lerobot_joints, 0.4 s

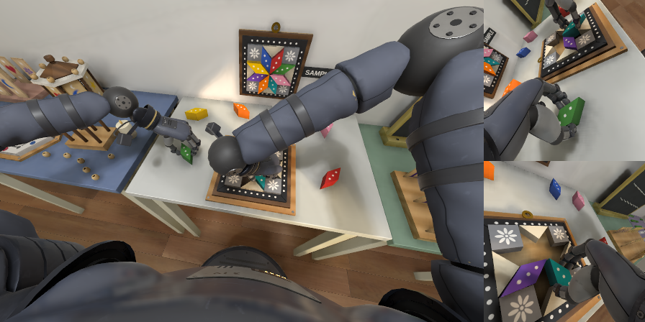R joints 108 -1 -113 117 85 -97 163, 383 -5 47, 2 0 -100, 67 -74 1, 30, tips 14 24 124, 23 68 126, 6 69 125, -10 42 56, -22 41 51. L joints 94 73 -106 113 113 -49 -47, 442 249 33, 0 0 -100, -26 97 0, 34, tips 15 -22 124, 23 -71 125, 6 -70 125, -10 -40 66, -21 -39 59. Torso joints 591. Base. Camera 121 11 491, 56 8 -83, 14 -99 0
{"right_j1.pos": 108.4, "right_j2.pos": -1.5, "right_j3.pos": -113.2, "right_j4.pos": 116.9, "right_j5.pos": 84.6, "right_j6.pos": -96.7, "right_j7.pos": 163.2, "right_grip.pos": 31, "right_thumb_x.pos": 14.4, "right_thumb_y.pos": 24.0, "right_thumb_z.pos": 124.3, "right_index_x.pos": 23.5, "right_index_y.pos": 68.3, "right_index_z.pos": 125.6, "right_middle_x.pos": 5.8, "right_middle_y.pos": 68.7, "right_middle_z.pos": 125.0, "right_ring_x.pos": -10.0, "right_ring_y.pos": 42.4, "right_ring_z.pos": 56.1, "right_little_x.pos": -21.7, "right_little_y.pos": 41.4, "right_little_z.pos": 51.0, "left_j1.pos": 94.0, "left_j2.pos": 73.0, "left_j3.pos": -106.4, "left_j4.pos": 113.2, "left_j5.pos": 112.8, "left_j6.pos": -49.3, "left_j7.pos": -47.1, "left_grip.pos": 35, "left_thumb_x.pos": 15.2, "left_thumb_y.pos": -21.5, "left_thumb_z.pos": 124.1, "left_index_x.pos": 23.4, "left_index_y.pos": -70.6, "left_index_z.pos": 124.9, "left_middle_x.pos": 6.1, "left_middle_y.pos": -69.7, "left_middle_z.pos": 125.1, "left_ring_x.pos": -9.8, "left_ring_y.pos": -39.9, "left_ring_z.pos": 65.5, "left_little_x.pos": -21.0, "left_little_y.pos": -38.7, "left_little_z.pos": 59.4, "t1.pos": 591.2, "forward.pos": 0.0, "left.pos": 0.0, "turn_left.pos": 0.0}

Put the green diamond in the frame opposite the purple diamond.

{"right_j1.pos": 106.7, "right_j2.pos": -1.1, "right_j3.pos": -112.4, "right_j4.pos": 117.0, "right_j5.pos": 83.5, "right_j6.pos": -98.2, "right_j7.pos": 163.5, "right_grip.pos": 16, "right_thumb_x.pos": 15.2, "right_thumb_y.pos": 36.9, "right_thumb_z.pos": 121.3, "right_index_x.pos": 22.8, "right_index_y.pos": 61.0, "right_index_z.pos": 123.4, "right_middle_x.pos": 6.0, "right_middle_y.pos": 62.9, "right_middle_z.pos": 123.2, "right_ring_x.pos": -10.6, "right_ring_y.pos": 41.9, "right_ring_z.pos": 56.5, "right_little_x.pos": -21.1, "right_little_y.pos": 40.9, "right_little_z.pos": 51.3, "left_j1.pos": 94.0, "left_j2.pos": 73.0, "left_j3.pos": -106.4, "left_j4.pos": 113.2, "left_j5.pos": 112.8, "left_j6.pos": -49.2, "left_j7.pos": -47.1, "left_grip.pos": 33, "left_thumb_x.pos": 15.2, "left_thumb_y.pos": -20.6, "left_thumb_z.pos": 124.2, "left_index_x.pos": 23.4, "left_index_y.pos": -65.3, "left_index_z.pos": 125.0, "left_middle_x.pos": 6.1, "left_middle_y.pos": -70.0, "left_middle_z.pos": 125.2, "left_ring_x.pos": -9.9, "left_ring_y.pos": -39.9, "left_ring_z.pos": 65.1, "left_little_x.pos": -21.0, "left_little_y.pos": -38.9, "left_little_z.pos": 58.6, "t1.pos": 591.8, "forward.pos": -0.1, "left.pos": 0.0, "turn_left.pos": 0.0}
